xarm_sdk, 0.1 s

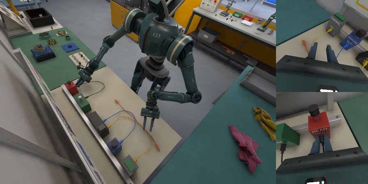R 592 -250 57, 80 -1 -60, -1 -100 0, 15. L 439 385 134, 62 53 -58, 64 -77 -1, 31. Base. Camera 727 505 855, -47 -40 -79, -74 67 10
right.set_servo_cartesian([591.6, -249.9, 57.5, -179.9, -53.2, -0.7])
right.set_gripper_position(112)
left.set_servo_cartesian([439.2, 384.9, 133.6, -178.9, -54.6, 38.9])
left.set_gripper_position(236)
base.move(0.0, 0.0, 0.0)

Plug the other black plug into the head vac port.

right.set_servo_cartesian([590.9, -249.2, 57.5, -179.9, -53.2, -0.8])
right.set_gripper_position(236)
left.set_servo_cartesian([439.0, 384.9, 133.7, -178.9, -54.6, 38.9])
base.move(-0.2, 0.1, 0.0)
